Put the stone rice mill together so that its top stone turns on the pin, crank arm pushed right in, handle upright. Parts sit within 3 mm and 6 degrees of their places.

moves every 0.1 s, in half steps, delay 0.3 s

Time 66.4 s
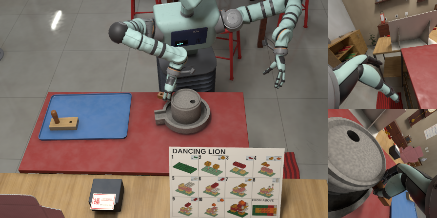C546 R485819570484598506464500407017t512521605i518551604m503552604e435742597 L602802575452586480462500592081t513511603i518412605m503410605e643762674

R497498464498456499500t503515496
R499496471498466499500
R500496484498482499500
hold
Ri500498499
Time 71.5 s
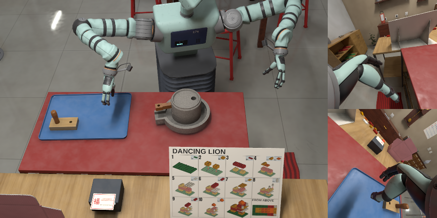C546 R417803558493600503466501406044t513511604i518567605m503567605e385761640 L602802575452586480462500592081t513511603i518412605m503410605e643762675

R401498499498522499500
R399498500498522499500
R399498500498522499500
R399500500498522499500
R401504499498522499500
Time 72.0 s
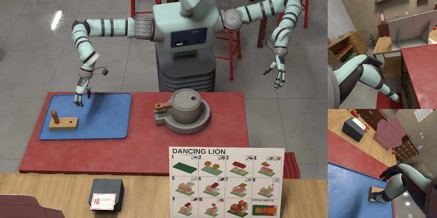C546 R388804557496600503447501415044t513511604i518567605m503567605e382767648 L602802575452586480462500592081t513511603i518412605m503410605e643762675

R405508500496522499500
R411510500496520499500
R435516498498516501500
R463522499498512501500
R484514500
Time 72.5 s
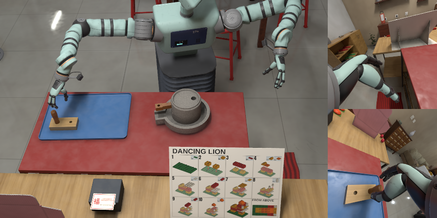C546 R360806557500600501431501428044t513511604i518567605m503568605e382767648 L602802575452586480462500592081t513511603i518412605m503410605e643762675

hold
R501496502
hold
hold
hold
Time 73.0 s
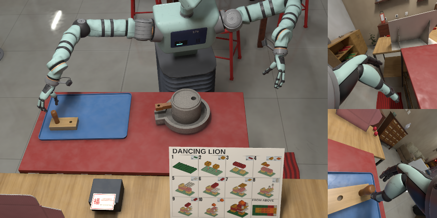C546 R350810557501600500425501434044t513511604i518567605m503568605e382766646 L602802575452586481462500592081t513511603i518412605m503410605e643762675

R502496501
R506494500
hold
hold
hold
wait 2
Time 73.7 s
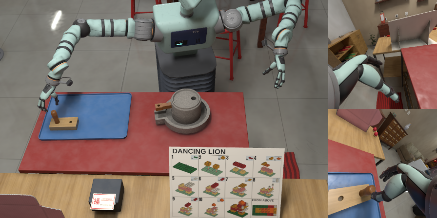C546 R351810556501600500425501434044t513511604i518567605m503568605e383766646 L602802575453586481462500592081t513511603i518412605m503410605e643762675

hold
R501518504
R502540506501500502500
R502548506
R499548504t500503500i500497500m500498500
R499538504t500506500i500495500m500495500
R501524504
R503510503t500505500i500495500m500495500
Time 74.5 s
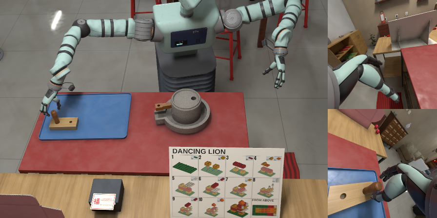C546 R351819557500600501425500434044t513511604i518567605m503567605e382766646 L602802575453586481462500592081t513511603i518412605m503410605e643762675

R502500501t500504500i500495500m500495500
Rt500504500i500495500
Rt500504500i500495500m500496500
Rt500504500i500495500m500496500
Rt500504500i500495500m500496500
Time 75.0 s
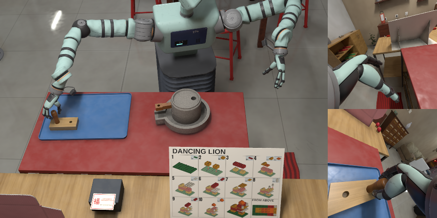C546 R351824557500600500425500434030t513518605i518560605m503560605e383766645 L602802575453586480462500592081t513511603i518412605m503410605e643762675

Rt500502500i500499500m500496500
Rt500499500m500495500
Rt500502499i500498499m501500500
Rt500507499i499495499
hold
Rm500499499
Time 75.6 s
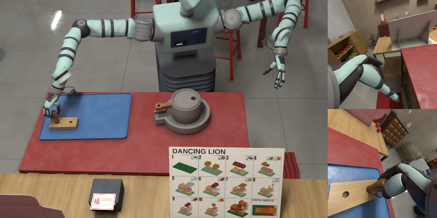C546 R351824557500600500425500434023t513520605i518556606m503555605e383766645 L602802575452586480462500592081t513511603i518412605m503410605e643762675

R501494502t500505499
R501480502
R505462503
R528452503
R555448504500496500500
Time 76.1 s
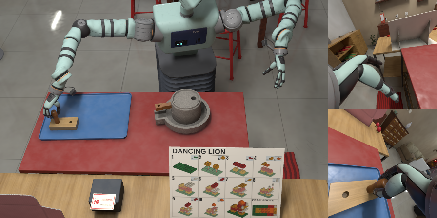C546 R351824557500600500425500434022t513521605i517555606m504556605e383766645 L602802575452586481462500592081t513511603i518412605m503410605e643762675

R580452504500494500500t501506499
R594460504500494500500t501507499i500495499
R600466503500494500500t501508498
R602468502500494500500
R602470504500494500500m500498499
